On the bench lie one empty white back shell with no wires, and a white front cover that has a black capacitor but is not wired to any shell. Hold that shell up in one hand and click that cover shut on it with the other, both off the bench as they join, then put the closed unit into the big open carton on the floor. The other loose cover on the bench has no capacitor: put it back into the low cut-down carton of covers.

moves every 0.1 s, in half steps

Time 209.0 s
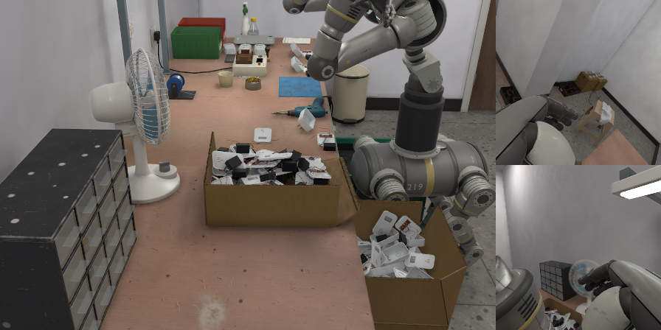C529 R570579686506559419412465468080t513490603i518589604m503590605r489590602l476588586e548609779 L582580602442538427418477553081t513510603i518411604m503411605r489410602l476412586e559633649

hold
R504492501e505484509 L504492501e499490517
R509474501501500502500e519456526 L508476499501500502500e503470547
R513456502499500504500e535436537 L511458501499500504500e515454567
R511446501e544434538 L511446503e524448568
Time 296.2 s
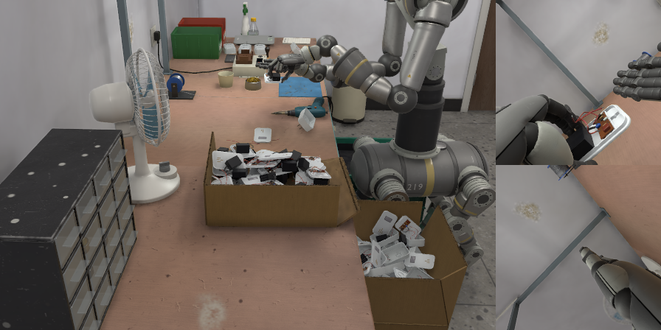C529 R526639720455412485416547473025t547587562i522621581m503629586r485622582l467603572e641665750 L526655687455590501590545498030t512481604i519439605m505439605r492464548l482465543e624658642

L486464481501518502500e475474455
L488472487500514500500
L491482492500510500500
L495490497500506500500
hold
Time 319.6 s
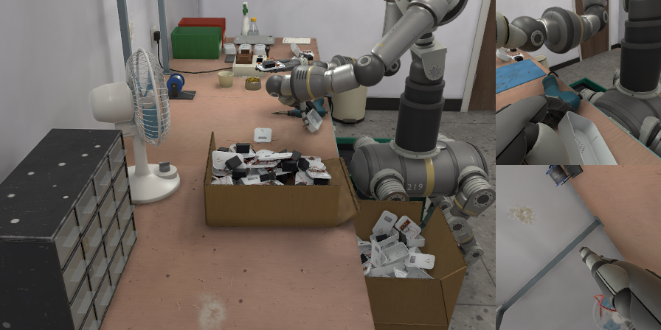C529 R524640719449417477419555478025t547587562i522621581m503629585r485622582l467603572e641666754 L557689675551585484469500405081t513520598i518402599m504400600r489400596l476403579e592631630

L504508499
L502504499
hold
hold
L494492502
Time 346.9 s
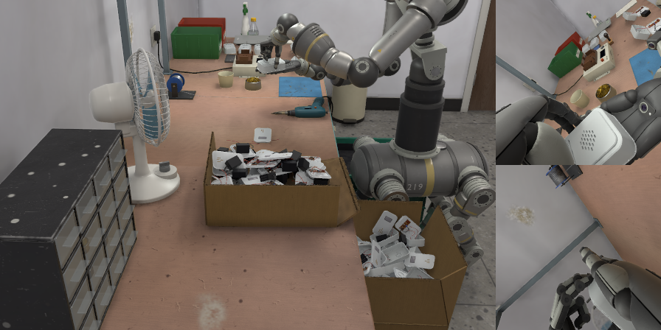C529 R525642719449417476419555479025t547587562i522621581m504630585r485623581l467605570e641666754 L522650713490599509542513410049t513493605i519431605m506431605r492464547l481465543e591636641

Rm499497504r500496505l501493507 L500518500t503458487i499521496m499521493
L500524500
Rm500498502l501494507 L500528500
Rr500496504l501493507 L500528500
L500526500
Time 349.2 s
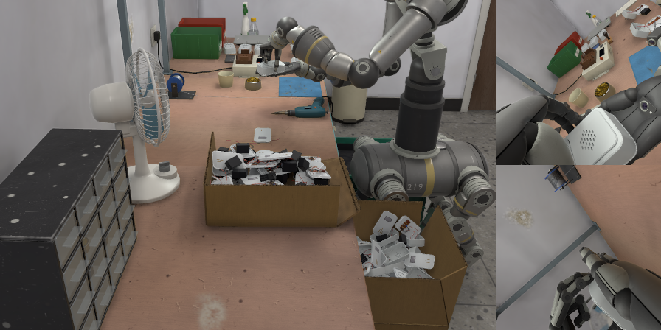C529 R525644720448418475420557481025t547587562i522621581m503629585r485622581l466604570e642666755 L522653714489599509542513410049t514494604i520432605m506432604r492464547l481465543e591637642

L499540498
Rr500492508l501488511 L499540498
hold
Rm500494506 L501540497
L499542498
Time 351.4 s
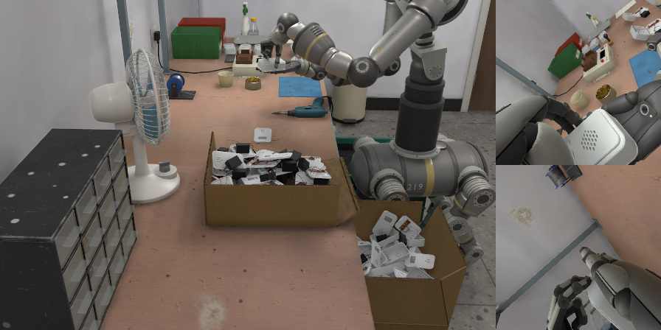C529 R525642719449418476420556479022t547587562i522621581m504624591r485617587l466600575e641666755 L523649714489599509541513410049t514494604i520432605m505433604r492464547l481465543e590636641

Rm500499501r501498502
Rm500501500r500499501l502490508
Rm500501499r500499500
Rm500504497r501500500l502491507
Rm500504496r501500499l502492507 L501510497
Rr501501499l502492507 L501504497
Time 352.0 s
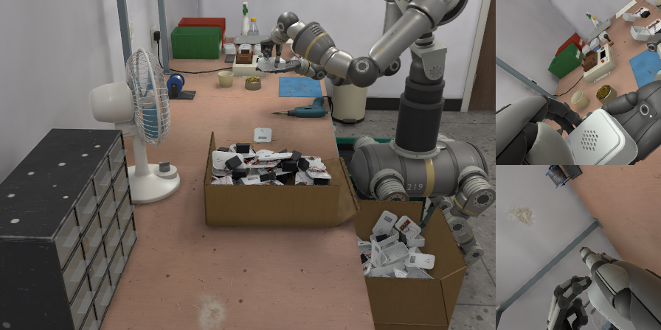C529 R525641719449417476420556479024t547587562i522621581m504628587r485618585l466600575e641666754 L523649713489599509541513410049t514494604i520432605m505432604r492464547l481465543e590636641

Rl502493506 L501498496
Rm500499500r500502498l502494505 L503492495
Rr499503497l502495504 L503488497
Rm500499500 L501486497
Rm500504495l502499502 L501490496
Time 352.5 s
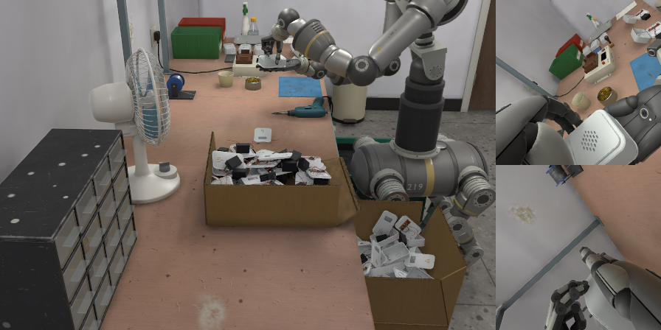C529 R525640719450417477419555478022t547587562i522621581m504624592r485621582l467597578e641666754 L523645713490599509542512410049t513494604i520432605m505432604r492464547l481465543e590635640

Rl501501500 L499494498
Rl500502498 L500498500
Rl499503497
Rl499504496
Rl499504495
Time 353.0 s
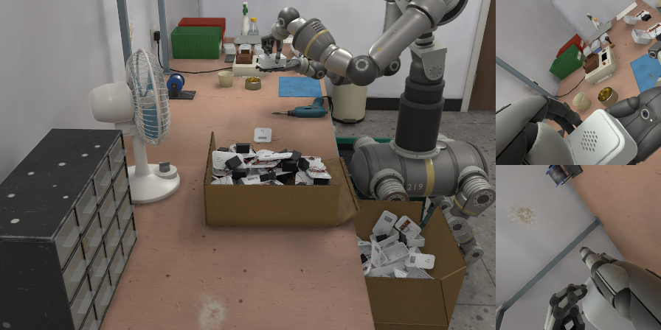C529 R525640719449417478419555478023t547587562i522621581m504626589r485622582l468600575e641666754 L523645713490599509542512410049t513494604i520432605m505432604r492464547l481465543e590634640

hold
hold
Rl499501499 L500496500t504458489i498519497m499519495
Rm500499500 L500492500t503462491i498517497m499518496
Rm500503496 L500486500t503464492i498516497m499517496
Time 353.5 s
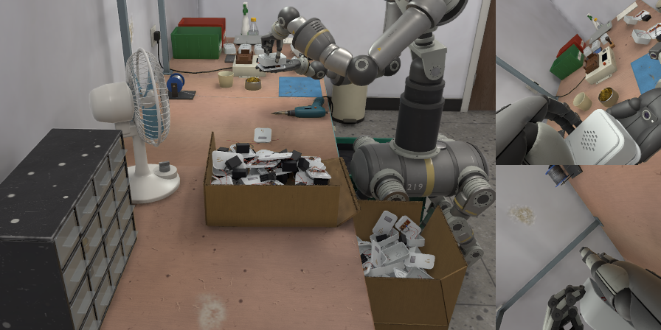C529 R525640719449417478420555478023t547587562i522621581m504626590r485622582l467603571e641666754 L523644713490599509542513410049t514494604i520432605m505432605r492464547l481465543e589634640

Rm500503496 L502480499t502466493i499516498m500517496
L502472499t502468494i499515498m500516496
L499468498
L493464504t502469494m500515496
L488462510499500498500i500514498
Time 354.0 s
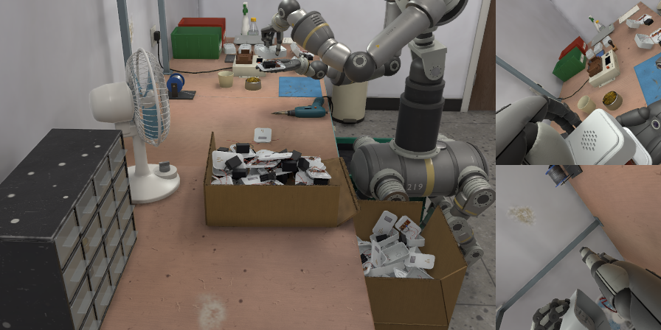C529 R525640719449417478419555478023t547587562i522621581m504626589r485622582l466603571e641666754 L523636713490599509542513410050t514494604i519431605m505432605r492464547l481465543e586631641

L482464516499498498500t501470495
L479470519
L482478516
L487484512
L494492506
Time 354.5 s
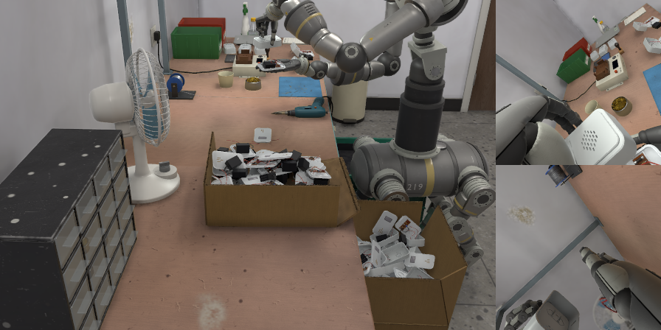C529 R525640719449417478420555478023t547587562i522621581m504626589r485622582l466603571e641666754 L518629717491599509543512410050t514494604i520432605m506432605r492464547l481465543e581625646

hold
hold
L504508494498502501500t502466493i498516498m499517496
L510518491t502460490i498519497m499519494
L514530485496506501500m499520494
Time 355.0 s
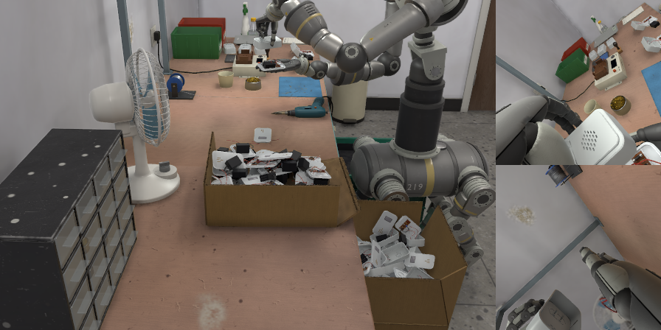C529 R525640719449417478420555478023t547587562i522621581m504626589r485622582l466603571e641666754 L519631716491599508542511410050t514494604i520432605m505432605r492464547l481465543e582626645

L517540480495508504500t503459489i499519496
L516542484497506503500
L511540488498504501500
L504536494
L502530499
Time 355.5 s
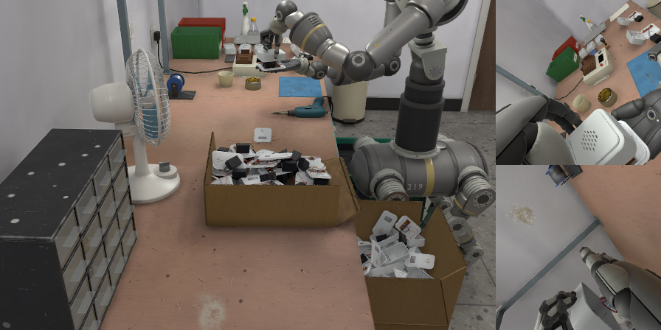C529 R525640719449417478420555478023t547587562i522621581m504626589r485622582l466603571e641666754 L522641712489599506537509408049t514494605i520432605m505432605r492464547l481465543e587631641

L502522499
L500516500
L501512502
L501508502
hold
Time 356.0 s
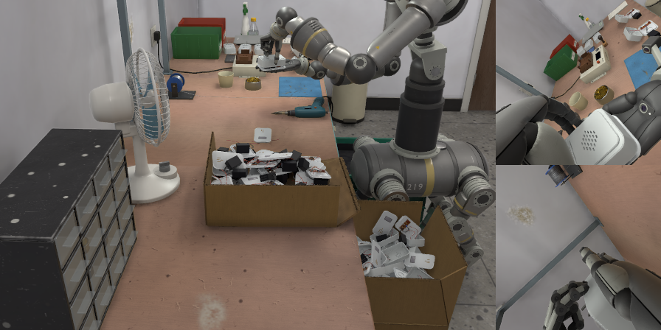C529 R525640719449417478420555478023t547587562i522621581m504626589r485622582l466603571e641666754 L522646713489599506537509408049t514494605i520432605m505432605r492464547l481465543e588633641

hold
hold
L501500502501500502500
hold
L502504499503500501500
L502504499
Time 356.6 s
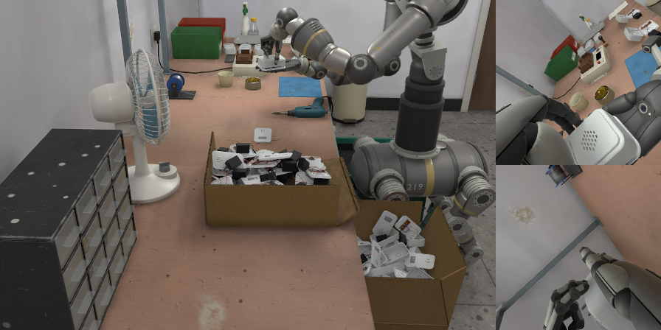C529 R525640719449417478420555478023t547587562i522621581m504626589r485622582l466603571e641666754 L523646713488599507537511408049t514494605i520432605m505432605r492464547l481465543e589634641

L500504500
L499506503
Rm500499500 L501508502
Rm500503496 L500506500
hold
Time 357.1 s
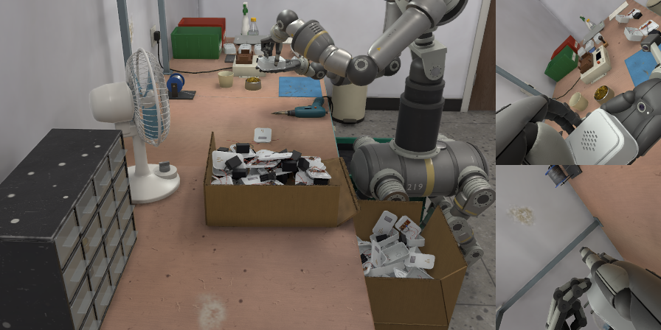C529 R525641719449417477420555478023t547587562i522621581m504626589r485622582l466603571e641666754 L523648713488599507537511408049t514494605i520432605m505432605r492464547l481465543e589634641

Rm500504495 L500504500
Rm500503495
Rm500502496
Rm500502496
Rm500502496
Rm500502496 L500502500500502500500
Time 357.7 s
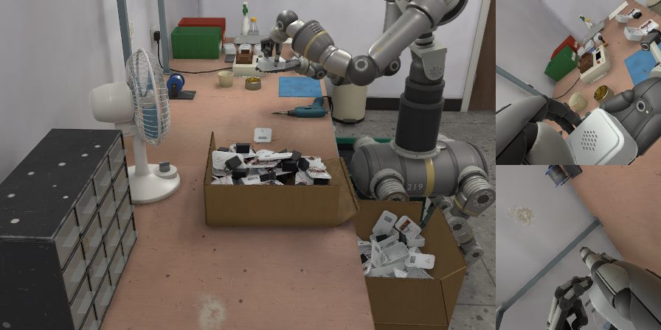C529 R525641719449417477420555478025t547587562i522621581m504629586r485622582l466604571e641666754 L523648713488599507537511408049t514494605i520432605m505432605r492464547l481465543e589635641

Rm500501496 L500502500500504500500
Rm500501495l501499501 L500504500
Rm500500498 L500506500t501459489m499520493
Rm500499502 L502508499
L502508499
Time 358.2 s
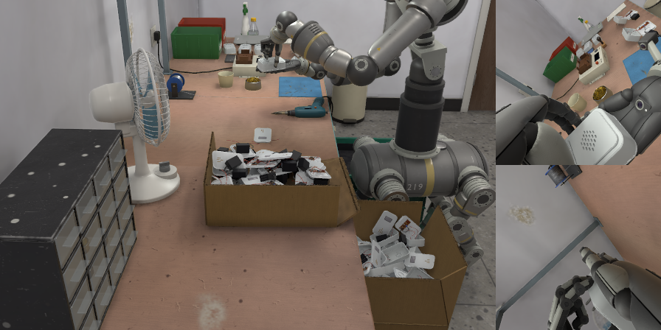C529 R525641719449417477420555478025t547587562i522621581m504630583r485622581l467604570e641666754 L523649713488599507535511407049t514494604i520432605m505432605r492464547l481465543e590635641

Rm500498504r500499501 L500510500
Rm500499501 L500510500
Rm500499501r500498502
Rl500498503
Rm500499502
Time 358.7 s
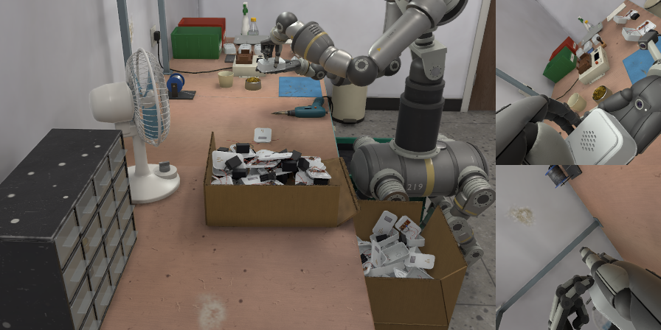C529 R525641719449417477420555478025t547587562i522621581m504629585r485622581l467605570e641666754 L523649713488599508535511407049t514494604i520432605m505432605r492464547l481465543e590635641

Rr500498503l500497504
L502508499
hold
Rm500500501 L504508501
Rr500498502
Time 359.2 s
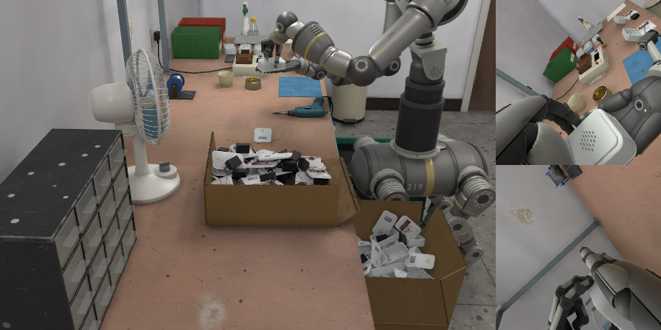C529 R525641719449417477420555478025t547587562i522621581m504629585r485622582l467604571e641666754 L523649713488599508535511407049t513494604i520432605m504432605r492464547l481465543e590635641

Rl500497503
hold
Rm500497503
Rm500500499
hold
Rm500501498 L502510499
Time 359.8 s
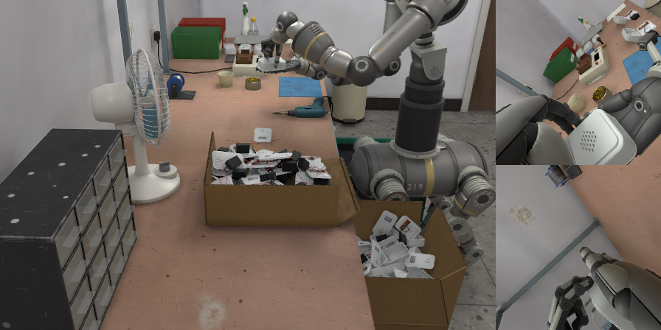C529 R525641719449417477420555478024t547587562i522621581m504628587r485621583l467603572e641666754 L523649713488599508535511407049t513494604i520432605m504432605r492464547l481465543e590635641

Rm500501498r500499500 L502514499t503457487i499520496m500521493
Rm500501497 L502520499
Rm500501497 L503524501t504456487
Rm500500498r500500501 L503526501
Rm500499498r500501500 L503528501
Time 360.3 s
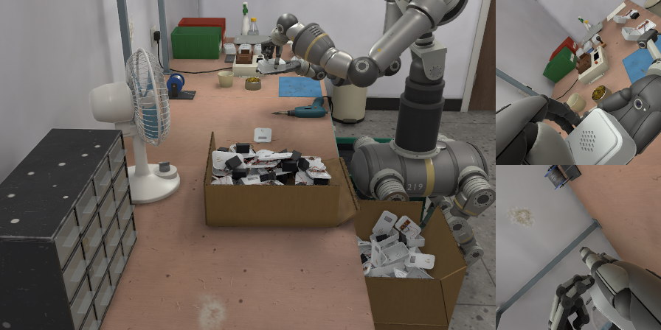C529 R525642719449418477420556479025t547587562i522621581m504630584r485623580l466604570e642666754 L523651714488599508535512407049t513494604i520432605m505432604r492464547l481465543e590636641

Rm500497501r500499501 L503532501
Rm500499499r500497503l500496505 L503534501495502497500t503456487m500520494
Rm500496502r500496505 L501536502492500496500
Ri500500501m500498502r500495506 L503538501495500497500
Ri500499501r500494508 L504538499499500498500
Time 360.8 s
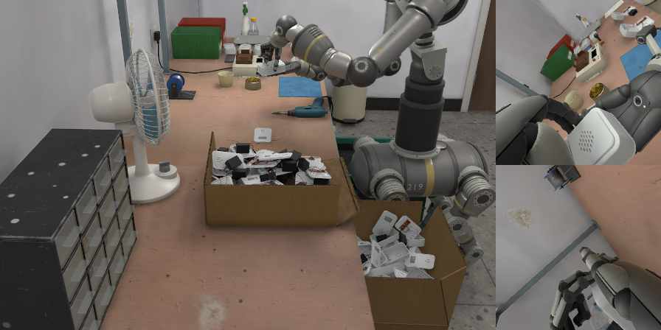C529 R525643720448418476420557480026t547587562i523621580m504632580r485625577l467607567e642666755 L522653714488599506535510407049t513494604i520432605m505432605r492464547l481465543e590636642

Ri500499501m499497505r499494507l499493508 L505540496504502499500
L506540498504502501500
Ri500500501m499496506r499492509l499492509 L504542499
Rm499495506r500491510 L504542499497500497500
Rm500494507r500490511l500489512 L504542501494500496500
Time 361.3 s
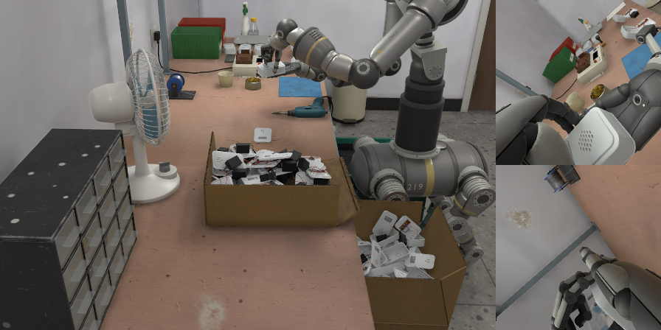C529 R525644720448419475420557481027t547587562i523621581m503632581r485625577l466607567e642666755 L522654714487599509535513407049t513494604i520432605m506432604r492464547l481465543e592637641

Ri499500500m500492509r500490511l500489512 L503544501
Rm500494507r500490512l500488512 L504544499
Ri499499500m500494507r500489512l500489511 L504546499
Rm500494507l500489511 L503546497
Rm500495507r500491510l500489511 L503546497
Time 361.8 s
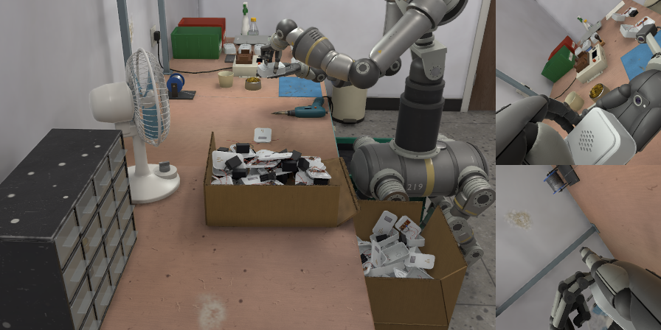C529 R525645720447419475421558481025t547587562i523620582m503630583r485624580l466605569e642666755 L522655714487599508535512407049t513495604i520433605m506433604r492464547l481465543e592637642

Ri499499500m500495507r500490510l500489511 L503546497
Ri499500499m500494507r500490511
Ri499501498m500493507l500488512
Ri499501498m500493507r500489511l500488512
Ri499501497r501488511l500487512 L500500500500500500500
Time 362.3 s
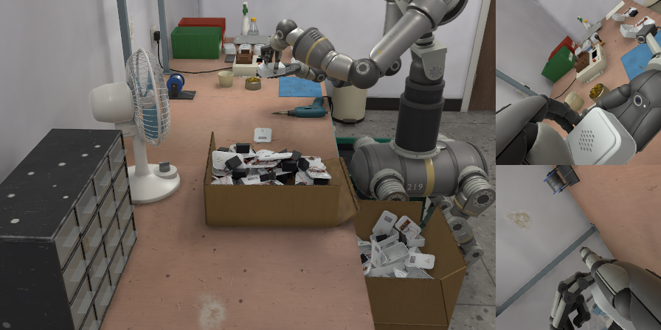C529 R525645720447419475420557481024t547587562i523619583m503629585r485622581l466604570e642666755 L522654714487599508535512407049t513495604i520433605m506433604r492464547l481465543e592637642

Ri499501497m500494507l501486512 L502508499
Ri499502496l501488511 L503540497497500497500
Ri499503494m500497504
Ri499503494 L503530497
Ri499504493 L505516496
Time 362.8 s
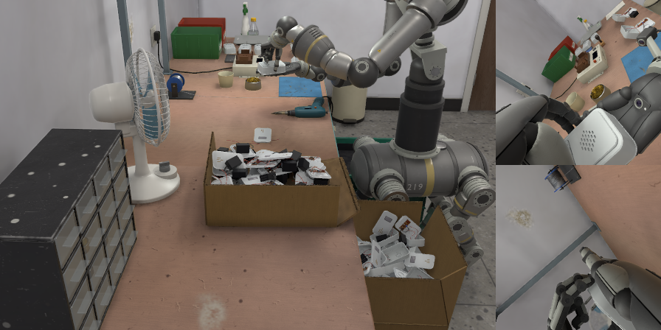C529 R525644719448418475420557480024t547587562i521620582m503627588r485620584l466602573e642666755 L523652714487599508535512407049t513495604i520433605m506433604r492464547l481465543e591636641

Ri501503496m501498502r500492507l500489509 L504508494
Ri501501498m501499501r500493506l500489509 L503506495
Rr501495505 L501502497
Rl501491507 L501500497
Ri501501498m500502497r501497504 L503498497
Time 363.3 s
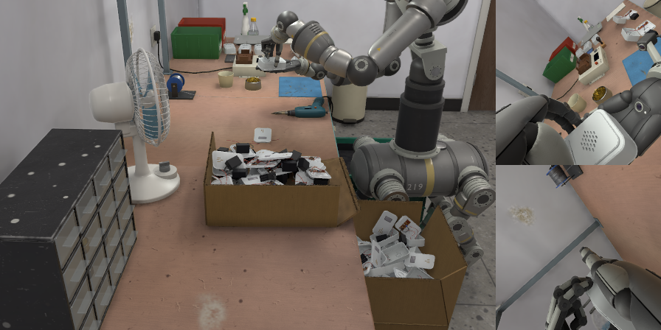C529 R525641719449417476419555479023t547587562i522620582m504626589r485617587l466599575e641666754 L523648714488599507535511407049t513494604i520432605m506433604r492464547l481465543e590635641

Ri501501498m499503496l501493506 L501496497
Rr501497503l501495505 L501496497
Rr501498502l501496504 L501496497
Rr501499500l501495504 L501494497
Rr501501499l501496503 L499494498
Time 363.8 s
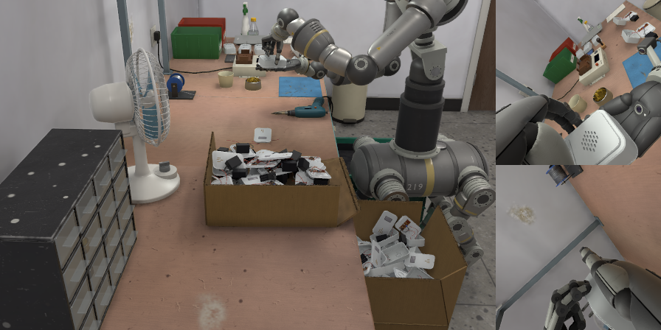C529 R525640719449417477419555478024t547587562i523619584m503629586r486615589l466597578e641666754 L524646713488599507535511407049t513494604i520432605m506432604r492464547l481465543e589634640

Rr500504496l502497502
Rr499506494l502499501
Rr499505494l501500500
Rl501501499
Rl500502499
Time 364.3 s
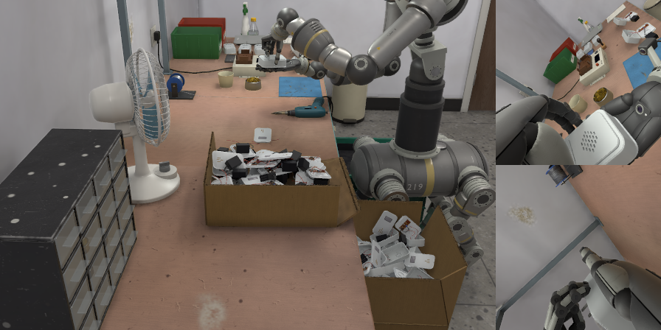C529 R525640719449417478419555478024t547587562i523619584m503629586r485621582l468597577e641666754 L523646713488599507535511407049t512494604i520432605m506432605r492464547l481465543e589634640

Rl500503498 L500500500501500502500
Rl500503498 L502498499503500503500
Rl500503497 L502496499504498505500
Rl499501498 L502496499504498507500
Rl499502497 L502496499504498507500
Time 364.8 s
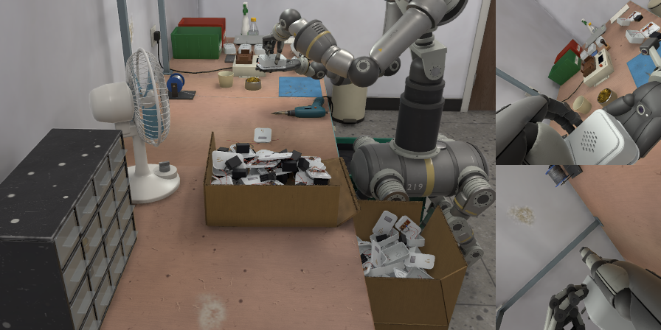C529 R525640719449417478419555478024t547587562i523619583m503629586r485621582l467601574e641666754 L524645713484598510535515408049t512494604i520432605m506432605r492464547l481465543e591635639

Rl499501498 L502496499504498507500
Rl499502497 L502496499505498509500
Rl499502497 L502498499504498507500
Rl499502496 L502498499504498505500
Rl500503496 L502498499504498505500t505456487
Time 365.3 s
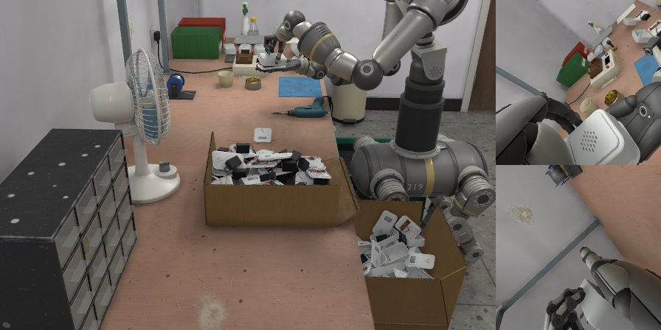C529 R525640719449417478420555478024t547587562i523619583m503629586r485621582l466602574e641666754 L524645713477596513536521409049t512494604i520432605m506432605r492464547l481465543e593637638

L500498500
Rl500502496
Rl499502496 L500500500
Rl499502496
Rl499502496
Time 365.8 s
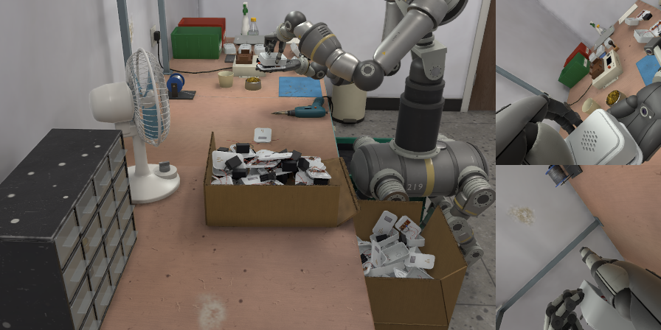C529 R525640719449417478420555478024t547587562i523619583m503629586r485621582l466603572e641666754 L524644713476596514536522409049t513494604i520432605m506432605r492464547l481465543e594637637

Rl500501495
Ri500501498l500502495
Rl500500499
Ri500502497l500499502
Rl500498504
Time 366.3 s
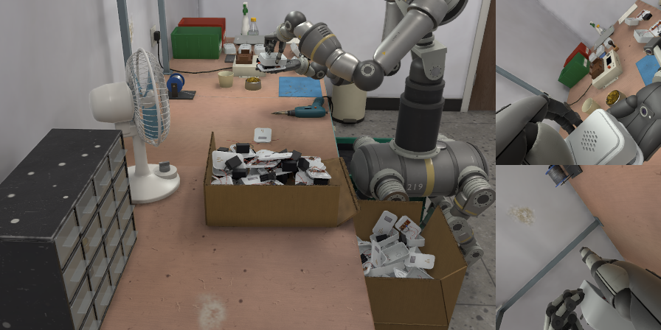C529 R525640719449417478420555478024t547587562i522619584m503629586r485622581l466604570e641666754 L524644713476596514536522409049t513494604i520432605m506432605r492464547l481465543e594637637

hold
Rl500499501
hold
hold
Rl501499501 L500500500500502500500
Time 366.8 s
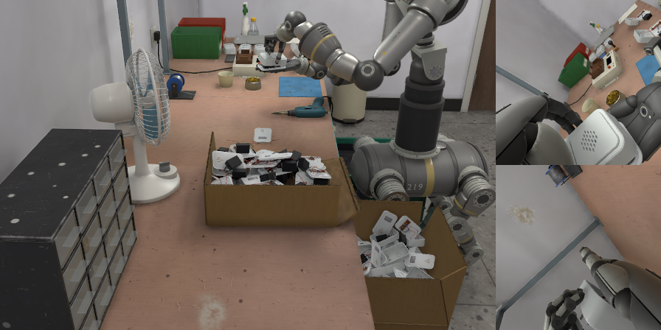C529 R525640719449417478420555478024t547587562i522619583m503629586r485622581l466603571e641666754 L524644713476596514536522409049t513494604i520432605m506432605r492464547l481465543e594637637

Rl501500501 L499502498498504501500
L501504497498506501500
L501504497500506500500
L501504497501506502500
L499504498
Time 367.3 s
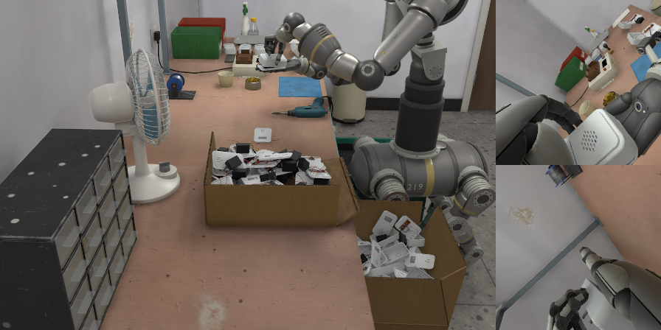C529 R525640719449417478420555478024t547587562i522619583m503629586r485622581l467603572e641666754 L524645712476596514531522407049t513494604i520432605m506432605r492464547l481465543e594637637

Rl499500500 L500504500
L500504500
Rl499501499 L500504500
hold
Rl500501499
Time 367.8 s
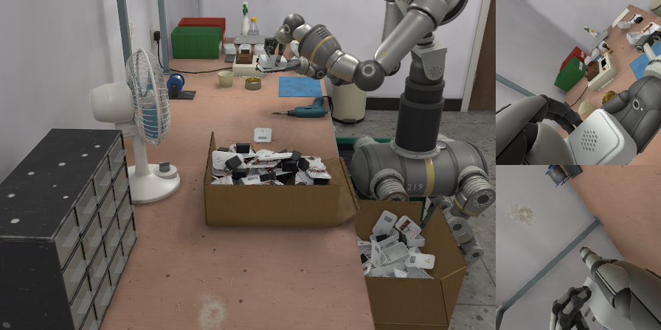C529 R525640719449417478420555478024t547587562i522619583m503629586r485622581l466604570e641666754 L524646712476596514531522407049t513494604i520432605m506432605r492464547l481465543e594638637

L500500500
hold
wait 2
L500502500
hold
L500502500
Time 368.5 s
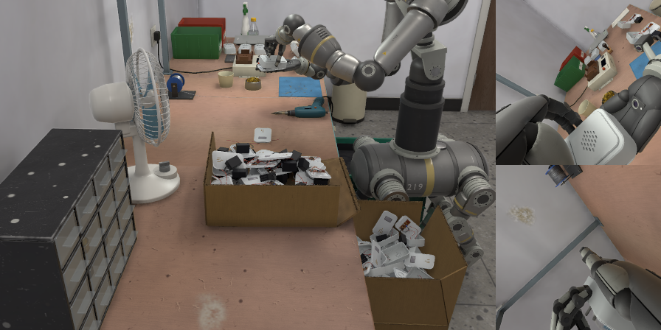C529 R525640719449417478420555478024t547587562i522619583m503629586r485622581l466605570e641666754 L524647712476596515531522407049t513494604i520432605m506432605r492464547l481465543e594638637

hold
L500502500t503456487m499521493
hold
Rl500499501
hold
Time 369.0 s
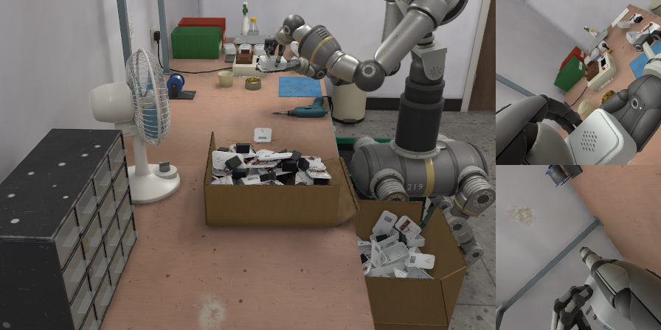C529 R525640719449417478419555478024t547587562i522619583m503629586r485622581l466604571e641666754 L524647712476596514531522407049t513494604i520432605m506432605r492464547l481465543e595638637

hold
hold
Rl501499501
L498498501
Rl501499501
Rl500499501 L497498503
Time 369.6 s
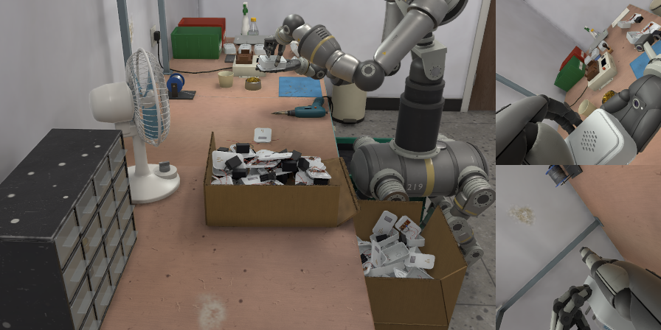C529 R525640719449417478419555478024t547587562i522619583m503629586r485622581l467603571e641666754 L524647712476596514531522407049t513494604i520432605m506432605r492464547l481465543e594638637

hold
L499500503
L498500501500502500500
L496500501
hold
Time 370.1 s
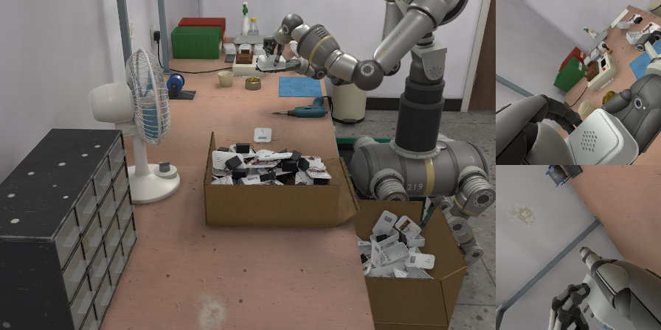C529 R525640719449417477419555478024t547587562i522619583m503629586r485622581l467603572e641666754 L523647713476596515530522407049t513494604i521432605m506432605r492464547l481465543e594637638

hold
hold
L500500500498500501500
Rl499499501 L500500500497500499500
L499502503497500497500
L499502503497500497500
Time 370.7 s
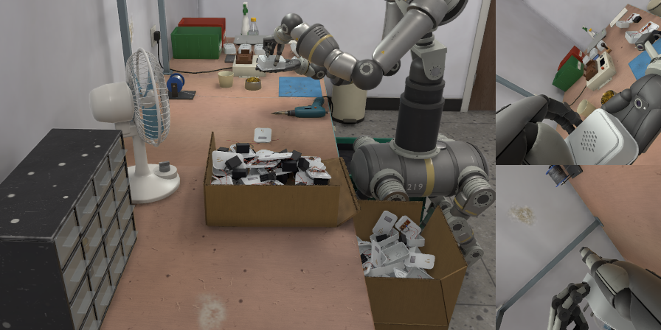C529 R525640719449417477419555478024t547587562i522619583m503629586r485622581l467603572e641666754 L523647713478597513530520407049t513494604i521432605m506432605r492464547l481465543e593637638

L498502501497500497500
L498502501496500495500
L499504503496500495500
L499504503494500496500
L498502501496500495500
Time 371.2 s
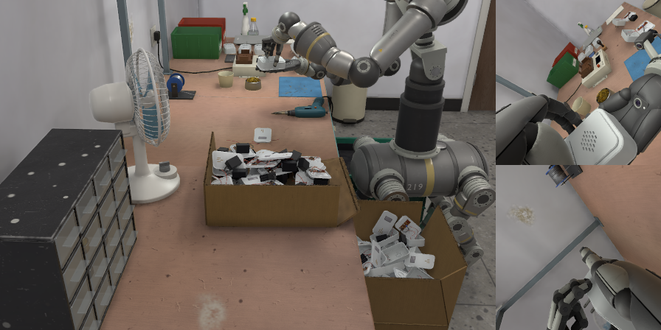C529 R525641719449417477419555478024t547587562i522619583m503629586r485622581l466603572e641666754 L523648713482598509531514406049t513494604i521432605m506432605r492464547l481465543e591635639

Rl500501500 L498502501497500497500
L499504503497500497500
L499502503496500495500
Rl500499501 L500502500
Rl500498502 L500502500499500498500
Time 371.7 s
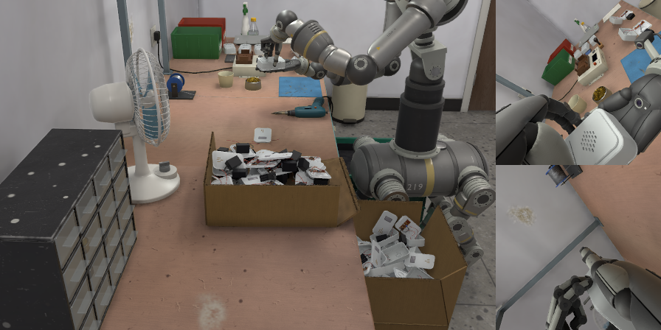C529 R525641719449417477419555478024t547587562i522619583m503629586r485622581l466604571e641666754 L522648713486599506532511406049t513494604i520432605m506432605r492464547l481465543e589634641

hold
Rl500500499
Rl500500499
hold
Ri500501498
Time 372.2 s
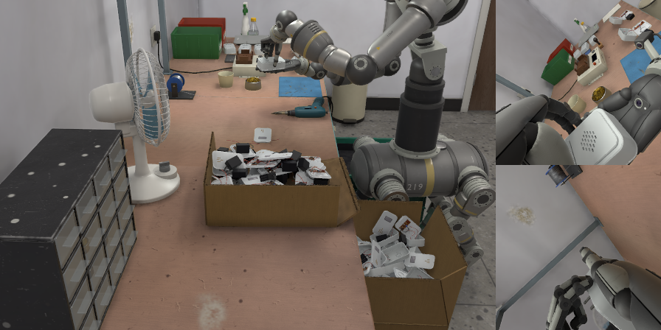C529 R525641719449417477419555478024t547587562i523620583m503629586r485622581l466603571e641666754 L522648713486599506532510406049t513494604i520432605m506432605r492464547l481465543e589634641

Rl500501500 L500502500
hold
Rl500499502 L500504500
Ri500502497l500499501 L500504500
Rl500498502 L500504500
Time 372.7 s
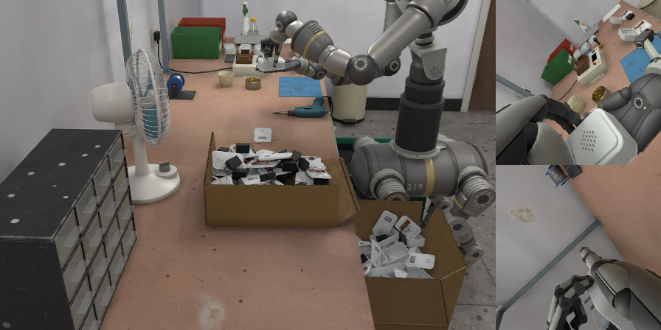C529 R525641719449417477420555478024t547587562i523619583m503629586r485622581l466604571e641666754 L522648713486599506532511406049t513494604i520432605m506432605r492464547l481465543e589634641

Ri500502496l501497503 L500506500
Ri500502496l501497503
Ri500502496l500500499
hold
hold
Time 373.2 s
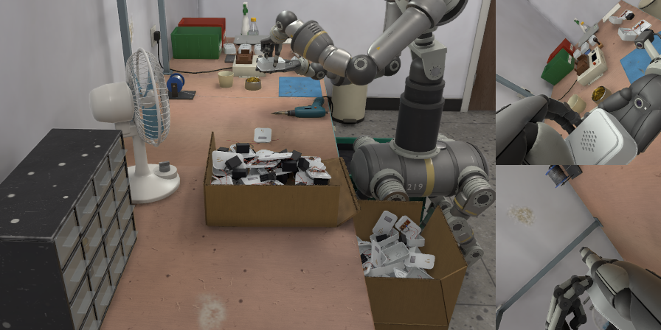C529 R525641719449417477419555478024t547587562i522619583m503629586r485622581l467603572e641666754 L522649713486599506532510406049t513494604i521432605m506432605r492464547l481465543e589634641

Ri500502497l500500499
Ri500501498l500500499
Ri500501498l500499499 L499504498500498500500
Ri500501497l500499498 L499504498502498499500
Rl500500498 L499504498502498499500
